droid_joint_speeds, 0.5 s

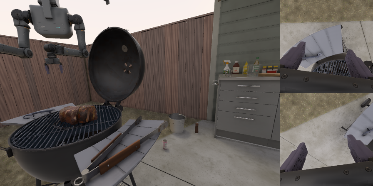R joints 4 1 17 97 0 -101 -17, 438 -367 1121, 0 0 -100, 0 100 0, 94. L joints -4 4 -39 103 2 -97 37, 320 23 1093, 0 0 -100, 0 100 0, 94. Torso joints 786. Base. Camera 1577 398 1085, -93 31 -21, 33 94 -6

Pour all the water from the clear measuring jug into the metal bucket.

[0.00, 0.00, 0.00, 0.00, 0.00, 0.00, 0.00, 0.00, 0.00, 0.00, 0.00, 0.00, 0.00, 0.00, 0.00, 0.00, 0.000, -0.077, 0.220, -0.039]
